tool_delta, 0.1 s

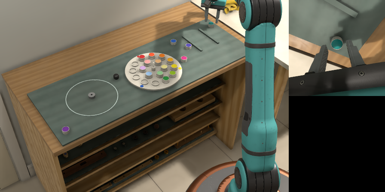R 308 1077 1661, 0 100 0, -96 0 28, 40. Camera 1123, -1 69 72, 100 2 0

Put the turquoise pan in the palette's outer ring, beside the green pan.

R500500514500500500500
